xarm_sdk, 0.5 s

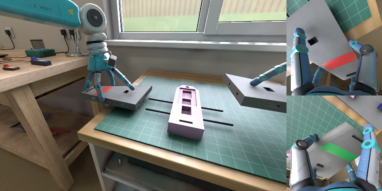R 394 -322 111, 2 14 -99, -85 52 6, 101, tips 0 -59 123, 86 0 116, 0 55 123, -86 0 116. L 547 136 48, -7 -12 -99, -100 7 6, 93, tips 0 54 123, 88 0 115, 0 -52 123, -88 0 115. Base. Head 2 28. Camera 168 2 231, 89 2 -46, 3 -100 0
right.set_servo_cartesian([393.6, -322.4, 111.4, 176.6, 7.3, -122.1])
right.set_gripper_position(679)
right.move_thumb(0.0, -58.7, 123.1)
right.move_index(86.3, 0.0, 115.9)
right.move_middle(0.0, 55.5, 122.9)
right.move_ring(-86.3, 0.0, 116.0)
left.set_servo_cartesian([546.7, 135.5, 47.5, 176.4, -7.1, -93.4])
left.set_gripper_position(629)
left.move_thumb(0.0, 54.4, 123.3)
left.move_index(87.7, 0.0, 115.5)
left.move_middle(0.0, -52.3, 123.4)
left.move_ring(-88.3, 0.0, 115.1)
base.move(0.0, 0.0, 0.0)
head.move(1.5, 27.6)

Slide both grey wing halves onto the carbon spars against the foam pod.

right.set_servo_cartesian([391.7, -357.7, 55.4, 176.7, 7.0, -122.1])
right.set_gripper_position(578)
right.move_thumb(0.0, -54.7, 123.4)
right.move_index(85.9, 0.0, 115.9)
right.move_middle(0.0, 49.5, 123.2)
right.move_ring(-86.0, 0.0, 116.2)
left.set_servo_cartesian([546.9, 136.1, 47.6, 176.4, -7.2, -93.4])
left.set_gripper_position(530)
left.move_thumb(0.0, 51.8, 123.6)
left.move_index(87.6, 0.0, 115.6)
left.move_middle(0.0, -48.3, 123.7)
left.move_ring(-90.3, 0.0, 113.5)
